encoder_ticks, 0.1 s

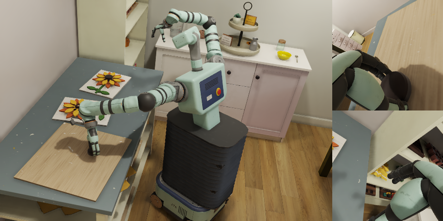R joints 146 68 -83 107 -118 107 -144, 516 -111 300, 0 0 -100, 100 0 0, 81, tips 13 -10 103, 18 89 104, 3 90 105. L joints 100 133 -108 86 -138 120 -89, 186 727 43, -1 1 -100, 95 -33 -1, 46, tips 13 -9 105, 17 -68 105, 3 -67 105. Torso joints 102. Base. Camera -817 1557 1173, 49 -67 -56, -77 -63 10
3710,2826,1109,3261,708,3270,407,81,13,-10,103,18,89,104,3,90,105,3182,3564,817,3029,477,3409,1038,46,13,-9,105,17,-68,105,3,-67,105,102,0,0,2048

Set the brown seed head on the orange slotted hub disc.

3713,2826,1109,3258,708,3273,405,81,13,-10,103,18,89,104,3,90,105,3181,3541,858,3068,449,3458,1036,31,15,-43,97,17,-45,101,4,-54,102,101,0,0,2048
